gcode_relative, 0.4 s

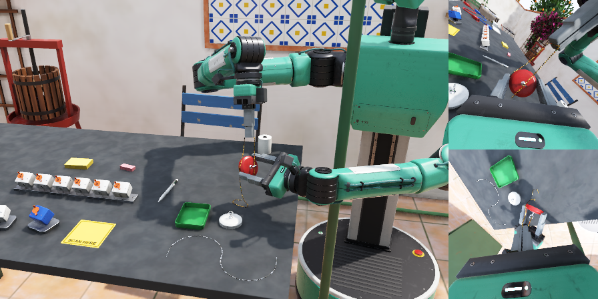R 606 -340 214, 31 14 -94, -95 -1 -31, 0. L 603 -337 115, -29 -95 -6, -86 23 45, 59. Camera 1555 -36 638, -84 -33 -43, -36 93 -1

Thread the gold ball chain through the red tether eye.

T1 G91 G1 X-0.1 Y-0.7 Z-29.9 A0.0 B0.0 C0.0 S1.9
T2 G91 G1 X0.0 Y0.0 Z0.0 A0.0 B0.0 C0.0 S48.1
